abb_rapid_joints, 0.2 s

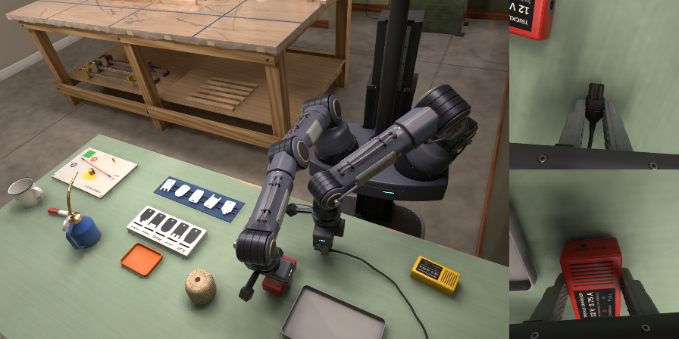R joints -5 77 8 12 -24 109 12, 637 -161 826, -29 3 -96, -10 -100 0, 55. L joints -28 56 8 68 -26 69 -40, 520 -65 836, 0 0 -100, -100 -9 0, 19. Torso joints 397. Camera 1081 78 1667, -64 -37 -67, -39 91 -13
T_ROB_R: MoveAbsJ [-4.9,77.3,8.2,12.5,-24.3,109.0,12.3], vmax, fine, tool0;
T_ROB_R: g_MoveTo 54.7;
T_ROB_L: MoveAbsJ [-27.9,56.3,8.3,67.8,-25.5,69.3,-40.1], vmax, fine, tool0;
T_ROB_L: g_MoveTo 18.8;
Set_torso [397.0];

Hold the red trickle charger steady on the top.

T_ROB_R: MoveAbsJ [-5.0,77.8,8.2,11.4,-24.3,109.6,12.1], vmax, fine, tool0;
T_ROB_R: g_MoveTo 44.6;
T_ROB_L: g_MoveTo 0.4;
